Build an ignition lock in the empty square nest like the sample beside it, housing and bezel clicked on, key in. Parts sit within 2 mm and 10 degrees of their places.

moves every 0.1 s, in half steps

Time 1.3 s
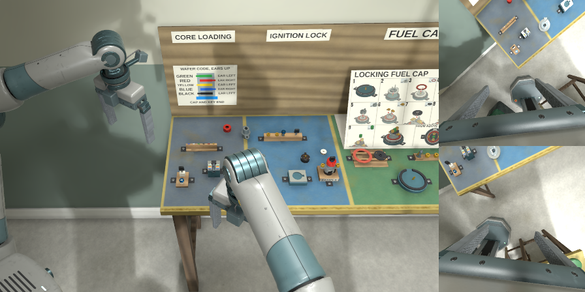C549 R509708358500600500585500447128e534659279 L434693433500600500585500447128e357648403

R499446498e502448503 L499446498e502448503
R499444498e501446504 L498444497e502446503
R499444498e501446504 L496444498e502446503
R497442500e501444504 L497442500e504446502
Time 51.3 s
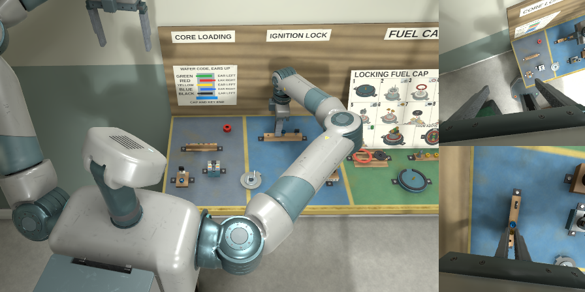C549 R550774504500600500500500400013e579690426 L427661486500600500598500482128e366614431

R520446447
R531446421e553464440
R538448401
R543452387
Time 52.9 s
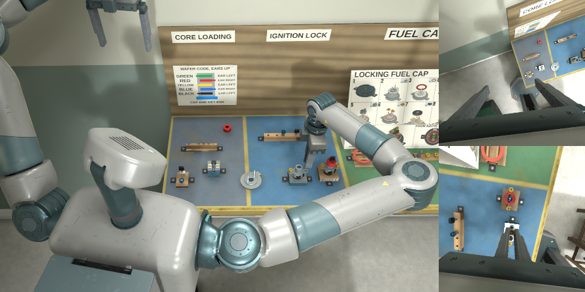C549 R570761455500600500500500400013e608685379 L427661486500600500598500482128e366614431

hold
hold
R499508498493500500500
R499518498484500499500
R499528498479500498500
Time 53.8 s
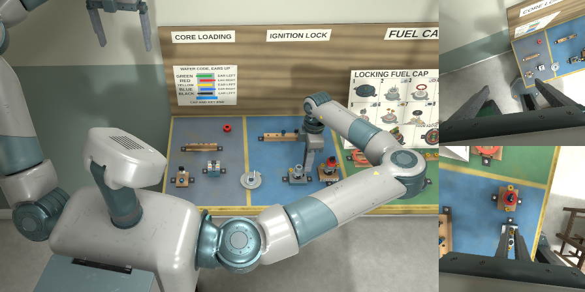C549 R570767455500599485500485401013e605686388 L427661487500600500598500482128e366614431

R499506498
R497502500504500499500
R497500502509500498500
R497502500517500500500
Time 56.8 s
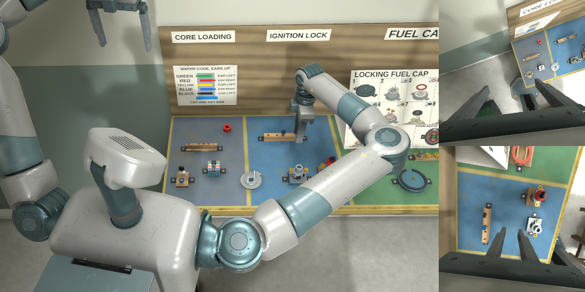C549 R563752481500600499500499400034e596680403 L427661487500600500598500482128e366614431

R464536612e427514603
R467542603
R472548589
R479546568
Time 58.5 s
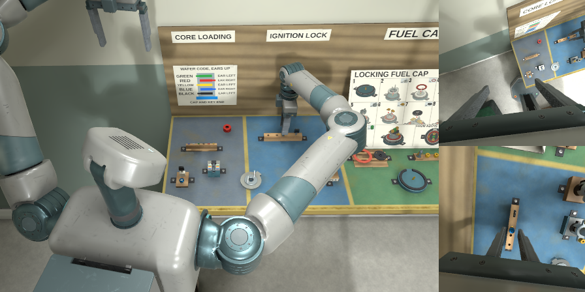C549 R556770505500600500500500400034e580689424 L427661486500600500598500482128e366614431

R499520498
R499512498
hold
hold
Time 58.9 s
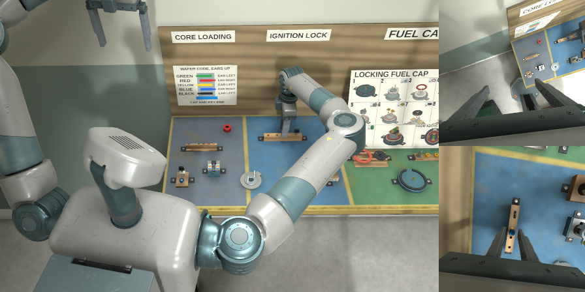C549 R556773505500600500500500400034e580690425 L427661486500600500598500482128e366614431

hold
R498498497500500500466
hold
hold
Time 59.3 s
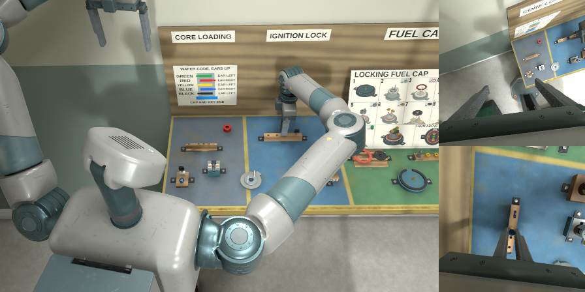C549 R556774505500600500500500400016e580690425 L427661486500600500598500482128e366614431

hold
R499492498
R499484498
R499472498
R499460498
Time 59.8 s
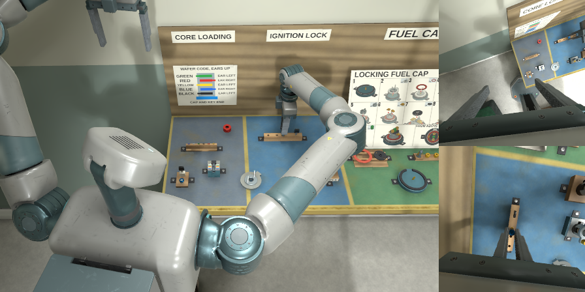C549 R556771505500600500500500400016e580690424 L427661486500600500598500482128e366614431

R500450490
R502440476
R507432452
R510432427e543458445
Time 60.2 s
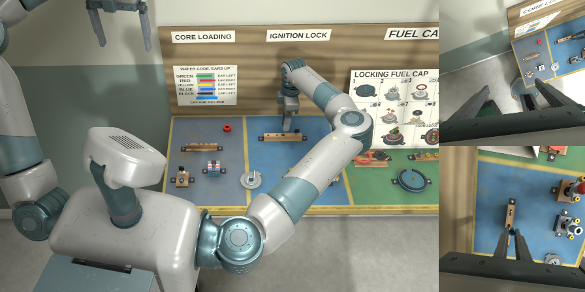C549 R556762501500600500500500400016e583685421 L427661487500600500598500482128e366614431

R513436405
R515444391
R515452384
R515460381
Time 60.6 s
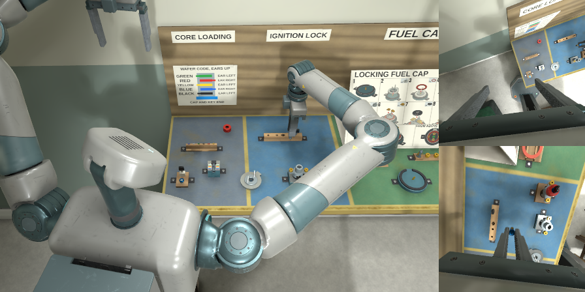C549 R559753484501600501500501400016e593679408 L427661486500600500598500482128e366614431

R515466378
R516472378
R515480384e545502411
R512492393e538506418
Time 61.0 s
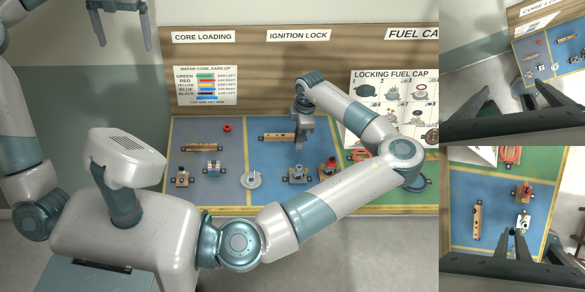C549 R562749465500600501500501400016e602679392 L427661486500600500598500482128e366614431

R510502414e529508435
R507512440
R503514465
hold
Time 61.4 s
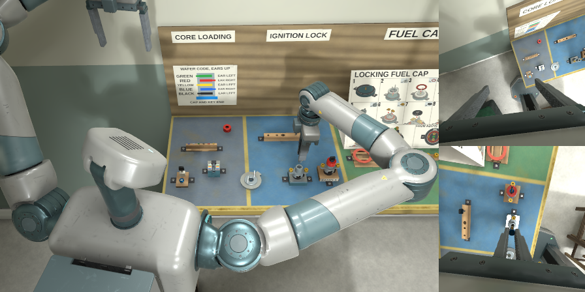C549 R563751455500600500500500400016e606680382 L428661486500600500598500482128e366614431

hold
hold
hold
R497508500494500499500
R497516500488500501500
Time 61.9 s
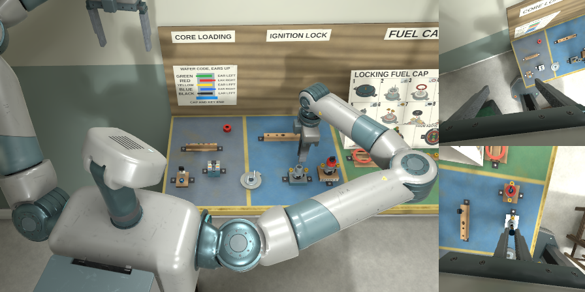C549 R563752455500600499500499400016e606681382 L427661486500600500598500482128e366614431

R497524502483500500500
R498524504482500499500
R497520502
R497514500
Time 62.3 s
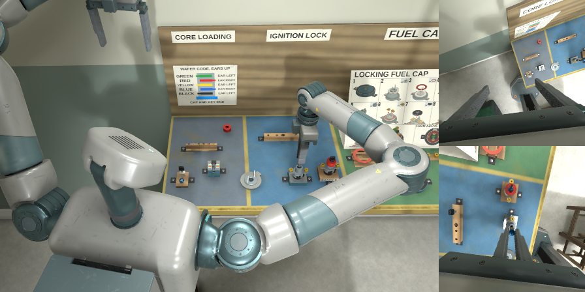C549 R563756456500599490500490401016e604681388 L428661487500600500598500482128e366614431

R499508498
R499506498503500500500
R499504498508500501500
R498502497514500499500
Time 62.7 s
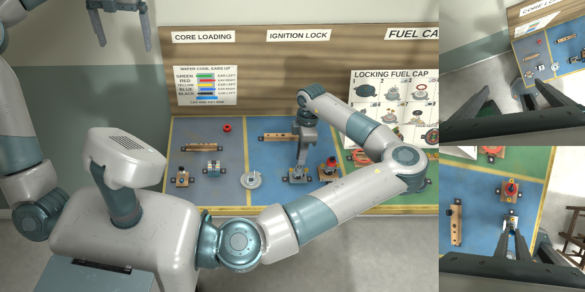C549 R563757456500600490500490400016e604682388 L428661486500600500598500482128e366613431

R498502494517500500500
R498500491517500500500
R497500492513500500500
hold
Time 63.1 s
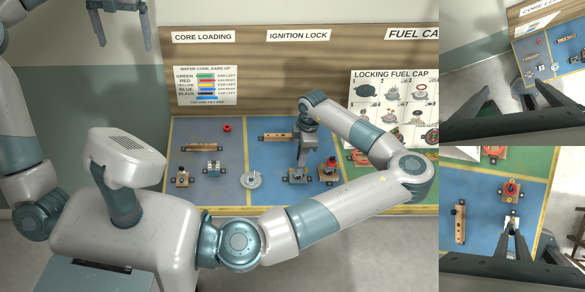C549 R563758455500600500500500400016e607684382 L427661486500600500598500482128e366613431

hold
hold
hold
hold
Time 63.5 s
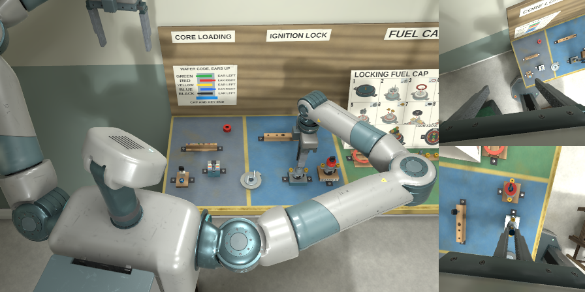C549 R563758455500600501500501400016e607684382 L427661486500600500598500482128e366614431

R499506498
R499514498
R499522498
R498524497
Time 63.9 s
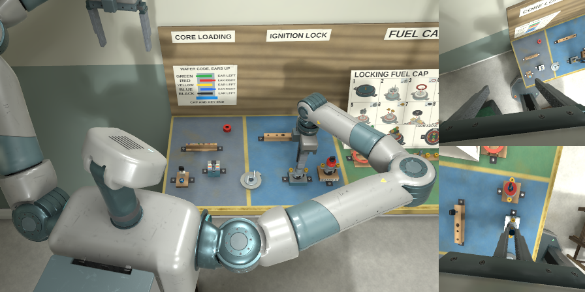C549 R563761455500600501500501400016e607685382 L428661486500600500598500482128e366614431

R498522497
R498518497
R497512500
hold
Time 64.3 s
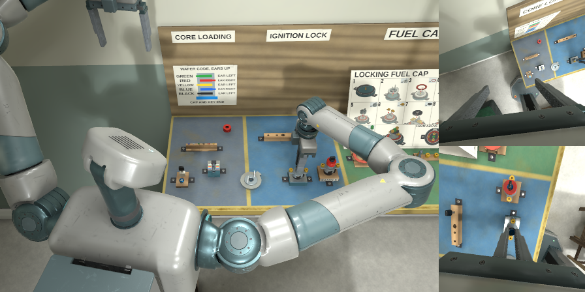C549 R563764455500600501500501400016e607686382 L428661486500600500598500482128e366613431

hold
hold
R499498498500500500512
hold
hold
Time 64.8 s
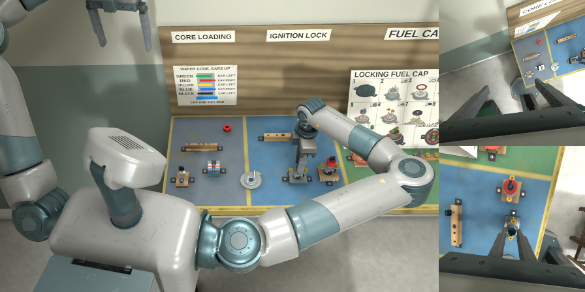C549 R563764455500600501500501400028e607686382 L427661486500600500598500482128e366614431

hold
R498494497
R496486498
R496474501500500500526e495482506
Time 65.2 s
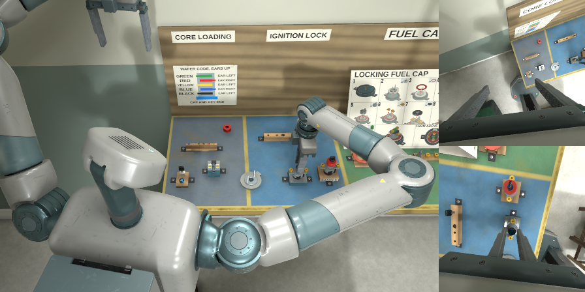C549 R563763455500600500500500400029e607686382 L428661486500600500598500482128e366614431

R489462508500496500500e492478513
R477456520500492500500
R456456541500482500500
R434464562500474500500
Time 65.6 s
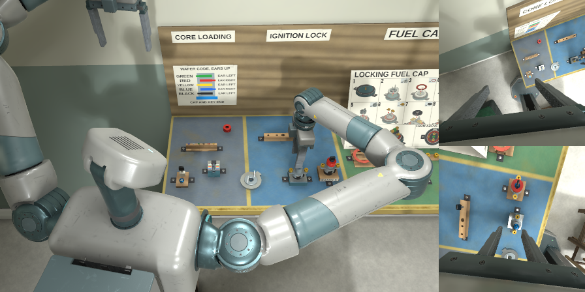C549 R559757459500600501506501400054e605682385 L428661486500600500598500482128e366614431

R416474578500468500500
R406484588500466500500
R401490595500464500500e425482619
R400496596500464500500
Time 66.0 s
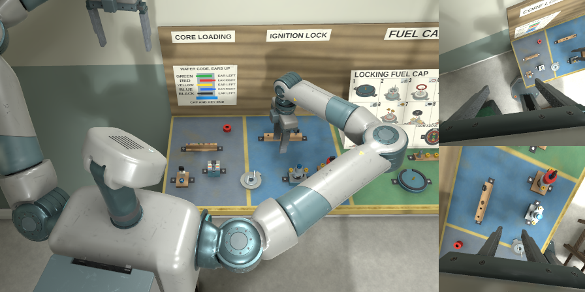C549 R545754474500600500525500403054e596679403 L427661487500600500598500482128e366614431

R400502596500464500500
R400508596502464499500
R401512595503464500500
R401516595503464500500
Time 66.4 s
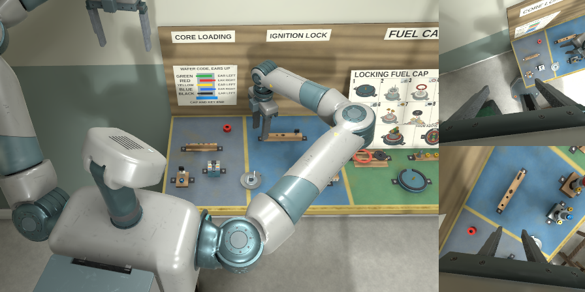C549 R529756490500600499544499410054e582679421 L427661486500600500598500482128e366614431

R401522595501464502500e397516593
R403524594503464500500e392520589
R403530594502464499500
R408536590502464499500
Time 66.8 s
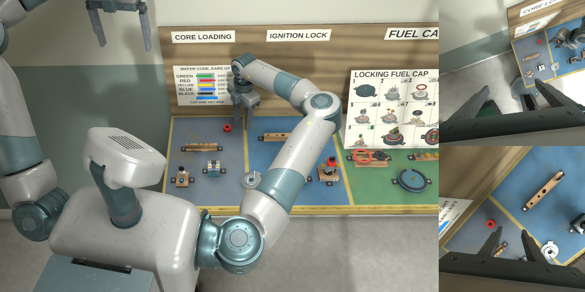C549 R513760505500600499562499421054e565682435 L427661486500600500598500482128e366614431

R416544581502466499500
R430548570503468500500
R450546550503474500500
R470540530503480500500
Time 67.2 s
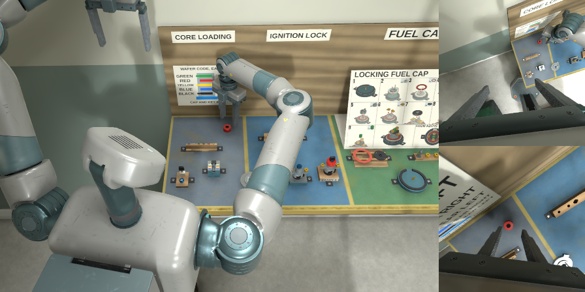C549 R502768516500600499574499433054e549688445 L427661487500600500598500482128e366614431

R485526514
hold
hold
hold
R500498497500500500500
